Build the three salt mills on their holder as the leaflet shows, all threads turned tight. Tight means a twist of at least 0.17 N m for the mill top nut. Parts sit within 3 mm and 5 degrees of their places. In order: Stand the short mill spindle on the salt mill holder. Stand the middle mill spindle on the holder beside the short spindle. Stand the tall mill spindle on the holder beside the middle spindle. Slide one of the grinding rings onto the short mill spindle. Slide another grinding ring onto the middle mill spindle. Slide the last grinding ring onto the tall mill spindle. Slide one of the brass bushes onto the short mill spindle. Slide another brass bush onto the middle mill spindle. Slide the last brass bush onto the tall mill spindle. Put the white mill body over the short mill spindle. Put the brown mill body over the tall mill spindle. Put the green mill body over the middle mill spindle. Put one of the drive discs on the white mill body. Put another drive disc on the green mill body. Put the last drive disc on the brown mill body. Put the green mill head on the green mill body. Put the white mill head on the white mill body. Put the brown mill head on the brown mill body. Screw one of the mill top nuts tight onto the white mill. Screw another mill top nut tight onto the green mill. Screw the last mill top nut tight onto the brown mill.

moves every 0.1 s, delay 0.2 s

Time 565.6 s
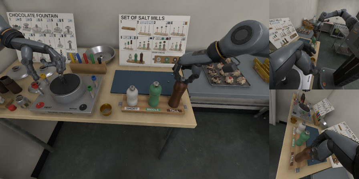C548 R546586339499600500419499558017t516530623i525561624m506564624r486543556e619520259 L427571331531569435410500457056t516490624i527417625m506417624r487460567e380558270 E500549

Rt501507498i500496499m500496499
R501500500t500499500i500499500m500499500
Ri500501500m500501500
R500500500500496500500t500499500i500502500m500502500
R501500500500479500500t500499500i500503500m500503500
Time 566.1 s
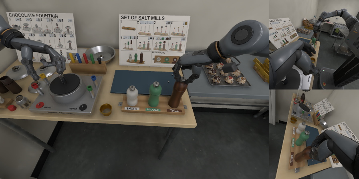C548 R547585339499600501419499558019t516528623i525562624m506564624r486543556e619520259 L427571331531569435410500457056t516490624i527417625m506417624r487460567e380558269 E500549

R501500500500462499500t500498500i500503500m500503500
R501501501500452500500t500495500i501506500m500504500r500499504
R500501501500448500500t500496500r500497506
R500500501500447500500r500498507
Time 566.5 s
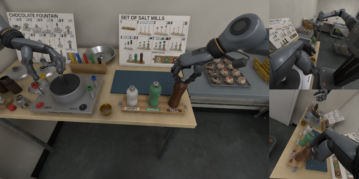C548 R547585339500600500403500523024t516526623i525565624m506567624r486543556e618520263 L427571331531569435410500457056t516490624i527417625m506417624r487460567e379558270 E500549

R500500501500446500500i500502500r500499506
R500500501500446500500r500500504
R500500501501446499500r500500503
R499500501501447499500e466496532
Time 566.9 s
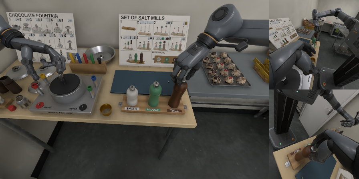C548 R547585339498600500416499446031t516523623i526570624m506570624r487540564e610522280 L427571331531569435410500457056t516490624i527417625m506417624r487460567e380558269 E500549

R499500500500447498500
R500499500501446498500
R500499501501446499500e473492515
R500499501501446499500
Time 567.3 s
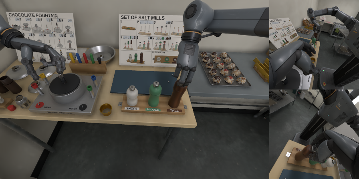C548 R547585340498600500481500402031t516523623i526571624m506570624r487540566e597522294 L427570331531569435410500457056t516490624i527417625m506417624r487460567e380558269 E500549

R500499501501446498500e481484504
R499499501502446498500e482475498
R499499501502447499500e488474493
R500499500501447499500
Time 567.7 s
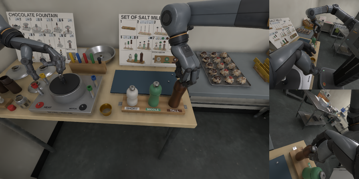C548 R547585340498600500558501419031t516523623i526571624m506570624r487540566e587518298 L427570331531569435410500457056t516490624i527417625m506417624r487460567e380558269 E500549

R501499500501446499500
R500499500501446499500e513485482
R499499500501447500500
R499499499501447500500
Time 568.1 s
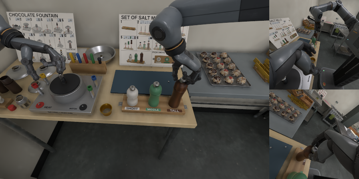C548 R547585340499600500599501486031t516523623i526571624m506570624r487540566e586509294 L427570331531569435410500457056t516490624i527417625m506417624r487460567e380558269 E500549

R499499499501447500500
R500500499501447500500
R501500499501447500500
R501499498501447500500
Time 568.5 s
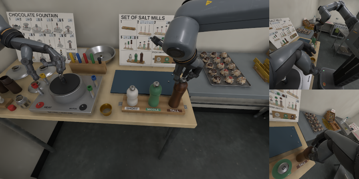C548 R546585340499600500578501562031t516523623i526571624m506570624r487540566e597506284 L427570331532569435410500457056t516490624i527417625m506417624r487460567e380558270 E500549

R501500498500447500500
R501500499500450501500
R502500499500455501500
R502500500500464501500
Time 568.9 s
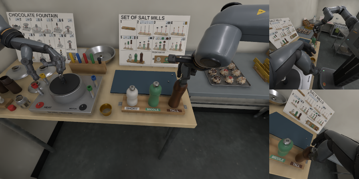C548 R546585339500600500510500600031t516523623i526571624m506570624r487540566e613513267 L427570331532569435410500457056t516490624i527417625m506417624r487460567e380558270 E500549

R501500501500481501500
hold
R500500501500500501500
hold
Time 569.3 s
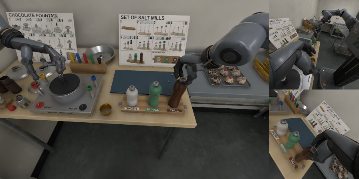C548 R546585339500600501468499595031t516523623i526571624m506570624r487540566e619520258 L427570331531569435410500457056t516490624i527417625m506417624r487460567e379558269 E500549

R501500500
Rt501504500i500496500m500496500 L505501501
Rt501505500 L516504505
Ri500496500m500496500 L529508509499501500500
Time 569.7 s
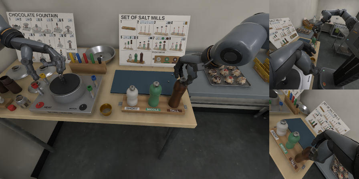C548 R546585339499600501468499595031t516523623i526571624m506570624r487540566e620520258 L427570331531569435410500457056t516490624i527417625m506417624r487460567e380558269 E500549

R500501500500501500500t500504500i500496500m500495500 L540512513498501499500
Rt500501500i500496500 L548514515
Ri500501500m500501500 L550515515499500499500
Rt501509498i500497499m500497499r500500499 L550514515499500499500
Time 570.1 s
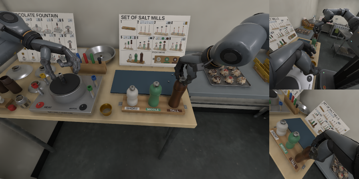C548 R546585339499600501469499595021t517528623i525565625m506564624r487540566e620520258 L441574335531567433409500458056t516490624i527417625m506417624r487460567e383561275 E500549

Rt502520494i499492497m500492496r500500497 L550514515499500499500
R500500500500507500500t502524491i499489496m500489495 L549514515499500499500
R499500501500523501500t502521492r500500497e492489510 L546514515499500499500
R499500501499537500500t503521493i499489497m500488496r500500497 L544513514499500499500
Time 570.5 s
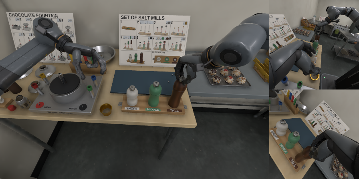C548 R546585339499600501470499595017t517531623i525564624m506564624r487540565e620520258 L463581341531566431409500459056t516490624i527417625m506417624r487460567e392567286 E500549

R498499501499545500500 L545514514499501499500
R498500501500548500500t504520494i499491498m500489496r500500497 L548515516
R499500501500550500500t504519494m500490496r500500497e466479540 L550515516499500499500
R500500501499550500500t504518495i499493498m500491497 L551514516499500499500
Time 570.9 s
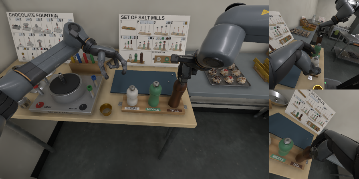C548 R546585340498600501525500597016t516530623i525562624m506563624r487540561e614514266 L483586348530564429408500460056t516490624i527417625m506417624r487460567e405570296 E500549

R500500501499550499500t503516495i500494498m500492497r500501498 L550515515499500499500
R499500501499550499500t503515495m500493497r500501498e463495535 L549514515499500499500
R500501501499550500500t503513496i500495499m500494498 L550513512
R500501501499550500500r500501499 L550512509500500500500
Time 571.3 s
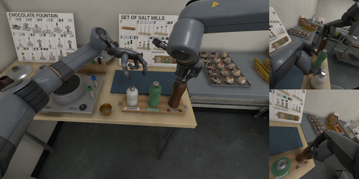C548 R546585340499600501584500554017t516530623i525563624m506563624r487541558e600508282 L505593354531562428408500461056t516490624i527417625m506417624r487460567e422572305 E500549

R500501500499550500500m500493498e477508522 L550511506
R500501500499547501500r500501499 L549510502
R500501500499530501500 L543510496
L536512490
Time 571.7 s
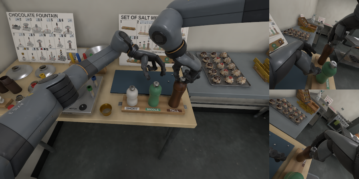C548 R547585340500600502598500483017t516530623i525563625m506564624r487542557e588509293 L527597358530561427408500462056t516490624i527417625m506417624r487460567e444570309 E500549

L527512486
L519511485
L510507491
hold
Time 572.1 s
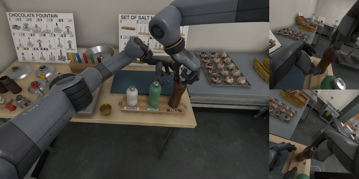C548 R547585340500600501594501466017t516530623i525563625m506564624r486543556e586511296 L541602353530561427408500462056t516490624i527417625m506417624r487460567e455571308 E500549

hold
L500500500
Rt502509498i500496499m500495499
Rt501503499i500499499m500498499 L502502496
Rt500499500i500501500m500501500 L504503491
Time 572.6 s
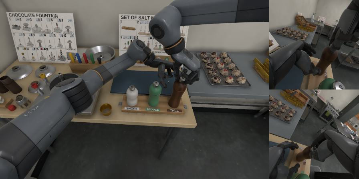C548 R547585340500600501594501466017t516530623i525563625m506564624r486543556e586511296 L543604351531562427408500461056t516490624i527417625m506417624r487460567e455573308 E500549

Rt500499500i500501500m500502500 L505503488
R499500500500496500500t500498500i500502500m500502500 L505503488
R499500500500479500500t500498500i500503500m500502500 L505504487
R499499500501462500500t500495500i501506500m500505500r500499502 L505503487499501499500
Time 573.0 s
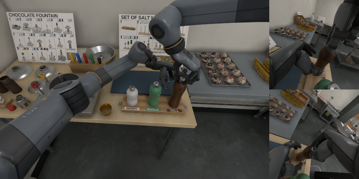C548 R547585340499600501594501467021t516528623i525564625m506565624r486543556e586511296 L545605347531562427408500461056t516490624i527417625m506417624r487460567e452575307 E500549

R499499499501453500500m500506500r500499505e517488480 L506502487
R500499499501451500500t501497500m500504500r500498507 L506502488
R500499498500450500500m500501500r500498506 L503501493
R500499499500450500500r500499505 L501501498
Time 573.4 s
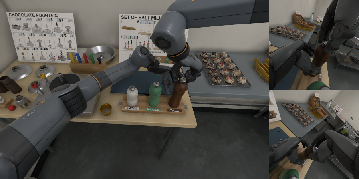C548 R546585340499600501597501523031t516524623i526570625m506571624r487541559e590508290 L547606342530561427407501462056t516490624i527417625m506417624r487460567e450578306 E500549

R500500499501451500500
R500500499501451500500r500500502e535510462
R500500498500451500500
R500499498500452500500r500500501
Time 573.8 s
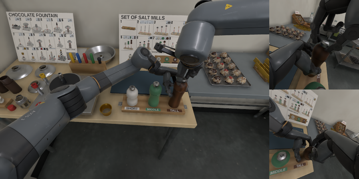C548 R546585340499600501555500584032t517523623i526570625m506571624r487540565e604509277 L548607341530561427407501462056t516490624i527417625m506417624r487460567e449578306 E500549

R501500499500454501500
R502501500500456501500 L500500500
R502500501501470501500
R501500501501488501500
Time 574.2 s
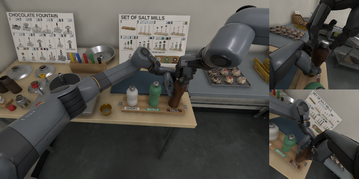C548 R546585339500600500486500599032t517523623i526570625m506571624r487540566e617516262 L548607341530561427407501462056t516490624i527417625m506417624r487460567e449578306 E500549

R500500500
hold
Ri500499500 Li500501500m500501500
Rt500506500i499494500m500494500 Lt500494500i499507500m500507500
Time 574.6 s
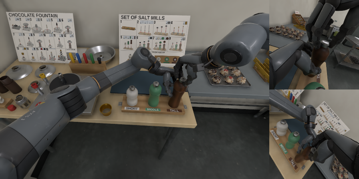C548 R546585339499600501468499595032t517523623i526570625m506571624r487540566e620520258 L548607340530561427407501462056t516490624i527417625m506417624r487460567e449578306 E500549

R500501499t500510500i499490500m500489500 Lt500489500i499512500m500511500
R500500499499501500500t500505500i500498500m500498500 Lt500489500i499510500m500507500
Rt501514496i500495498m500496498r500500498 Lt501496500i500500499m500500499
R499500500t503523491i499491496m500492495r500500497 Lt501487498i500503499m500502499r500500498
